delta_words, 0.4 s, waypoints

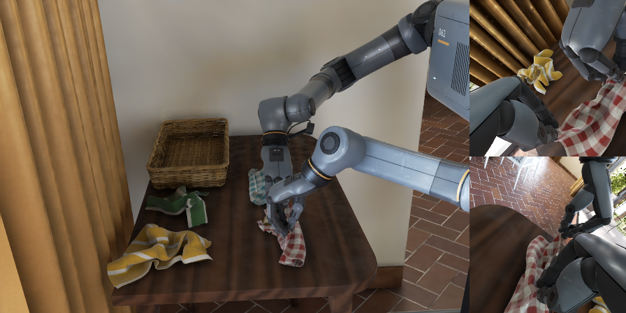R 92 562 1006, -1 100 0, -5 0 -100, 0, tips 16 34 123, 23 46 123, 6 46 123, -13 47 121. L 89 546 880, -1 100 1, 98 1 -19, 0, tips 16 -39 124, 24 -50 125, 6 -48 125, -13 -48 121. Base. Camera 648, -2 40 92, 100 4 0

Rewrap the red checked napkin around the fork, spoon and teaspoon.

R right 67 down 1 away 9 tipright 1t503517495i499490496m500496498r500501499 L right 81 down 4 near 1 tipaway 0t503478491i499513494m500507496r500499500 B500500500
